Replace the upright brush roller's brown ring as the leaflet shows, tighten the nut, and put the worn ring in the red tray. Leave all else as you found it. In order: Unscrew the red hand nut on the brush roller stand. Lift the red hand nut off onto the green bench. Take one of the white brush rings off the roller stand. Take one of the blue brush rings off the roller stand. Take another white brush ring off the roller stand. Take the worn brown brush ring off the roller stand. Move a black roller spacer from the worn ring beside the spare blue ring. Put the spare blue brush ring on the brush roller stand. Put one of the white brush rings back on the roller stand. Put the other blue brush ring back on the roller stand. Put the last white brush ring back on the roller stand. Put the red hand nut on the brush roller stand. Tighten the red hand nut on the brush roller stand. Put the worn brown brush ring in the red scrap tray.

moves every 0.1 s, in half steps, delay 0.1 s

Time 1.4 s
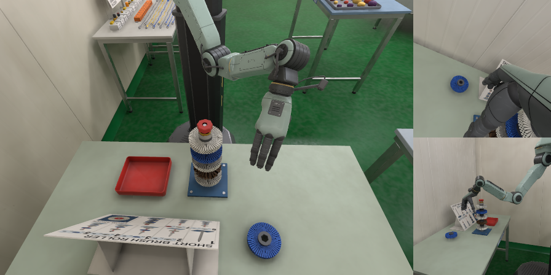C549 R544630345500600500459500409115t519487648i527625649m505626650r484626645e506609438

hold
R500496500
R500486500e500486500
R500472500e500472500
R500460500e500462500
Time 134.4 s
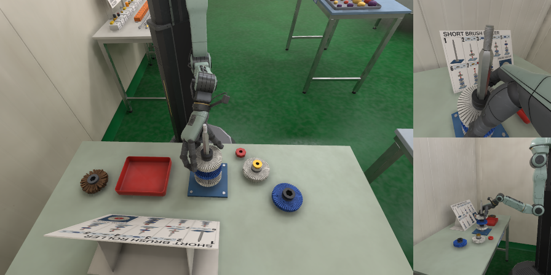C549 R494658359533587463426500433115t519486647i531625649m509626650r487549577e488637485

R493478507
R487454515
R486426517
R489404511
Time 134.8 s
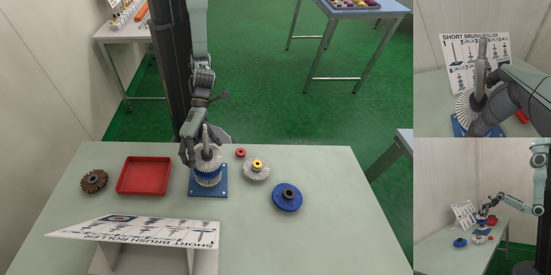C549 R492653361534586463425500433115t519486647i531625649m509626650r487549580e488637485

R496392504
R500390500
R503392497
R509394497
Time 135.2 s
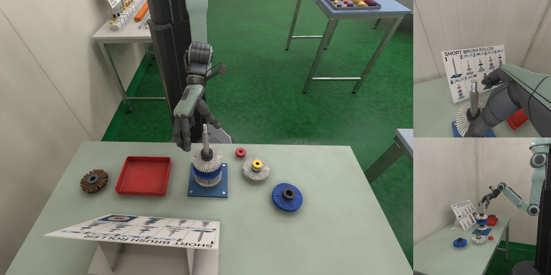C549 R491630363533586462425500434115t519486647i531625649m509626650r487549580e488637474

R528410492
R550432485501496501500
R578460477
R597484470500496500500
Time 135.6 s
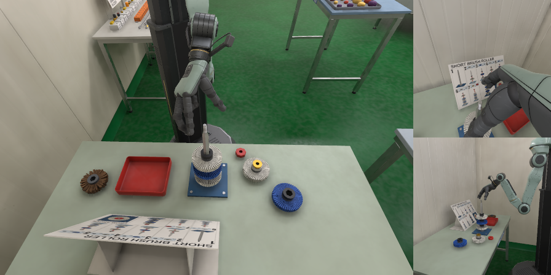C549 R496610361533587463426500433115t519486647i531625649m509626650r487549580e491634454

R604504469501496499500
R601520472501496499500
R594538473499494499500
R585558476
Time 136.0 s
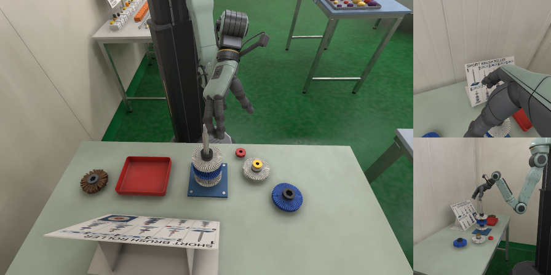C549 R519610354534587464427500431115t519486647i531625649m509626650r487549580e500631448

R571576481499496499500
R560588484499496499500
R553594485499496499500
R548596487499496499500
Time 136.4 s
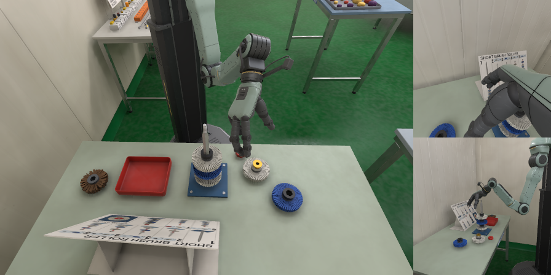C549 R535626349535587465430500429115t519486647i531625649m509626650r487549580e502632453

R548598487499496499500
R548598487500496500500
R547598485499496499500
R547596485500496497500
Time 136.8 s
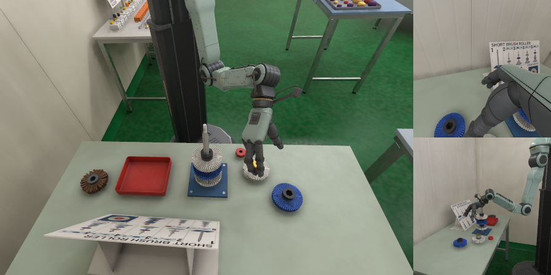C549 R547648346536587466432500427115t519486647i531625649m509626650r487549580e502633458

R545596486
R544590488499498499500
R535572491499496499500
R523550495
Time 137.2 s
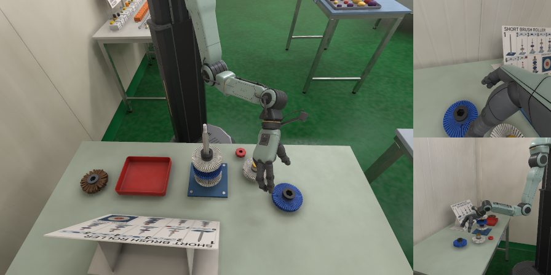C549 R558668343537587467434500425115t519486647i531625649m509626650r487549580e505633457

R510526496
R501508499
hold
hold
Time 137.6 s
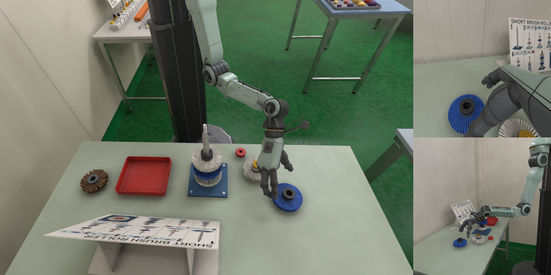C549 R561675342538587467435500424115t519486647i531625649m509626650r487549580e506632456

R507514493
R516528485
R521540479
R526548478
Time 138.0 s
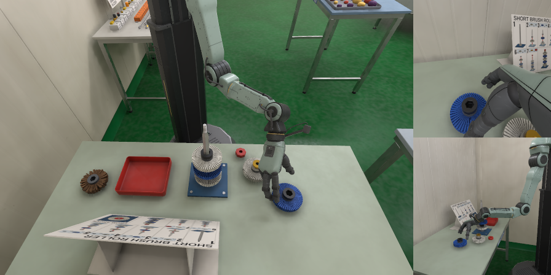C549 R563679340538587467435500424115t519486647i531625649m509626650r487549580e507632454

R521546482
R516540487t500504502i500496501m500498500
R510534493t500507502i500493501m500495500
R507526496t500510501m500491500
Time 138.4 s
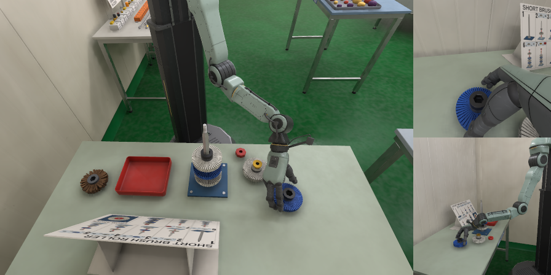C549 R568690336538587467435500424115t519489648i530622650m509625650r487549580e512629449

R503516497t500509501i500496500m500490500
Rt500497500i500501500m500495500
Rt500505503i500496501
Rt499521504i499488502m499490500r500500497
